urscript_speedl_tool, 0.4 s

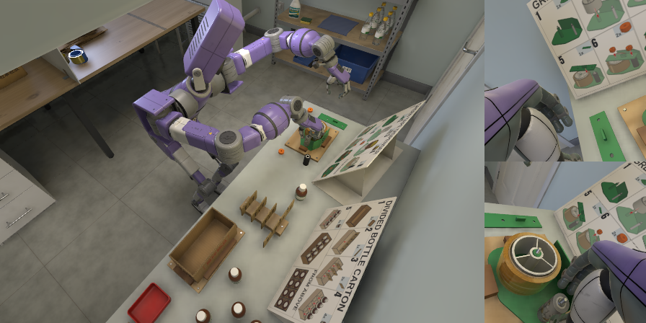R 264 861 759, 0 100 0, 100 0 0, 35, tips 15 22 124, 24 72 126, 7 72 125, -10 40 66. L 400 793 955, 0 100 0, -89 0 46, 36, tips 15 -21 124, 24 -73 125, 7 -73 125, -10 -40 66. Base. Camera 935, -3 81 59, 100 3 0

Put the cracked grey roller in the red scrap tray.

speedl(in_tool([0.001, 0.000, 0.015, 0.00, 0.00, 0.00]), a=5) # right
rq_move(161) # right
set_thumb([0.000, 0.000, 0.000]) # right
set_index([0.000, 0.000, 0.000]) # right
set_middle([0.000, 0.000, 0.000]) # right
set_ring([0.000, 0.000, 0.000]) # right
speedl(in_tool([0.000, 0.000, 0.000, 0.00, 0.00, 0.00]), a=5) # left
rq_move(159) # left
set_thumb([0.000, 0.000, 0.000]) # left
set_index([0.000, 0.000, 0.000]) # left
set_middle([0.000, 0.000, 0.000]) # left
set_ring([0.000, 0.000, 0.000]) # left
set_base([0.000, 0.000, 0.000])
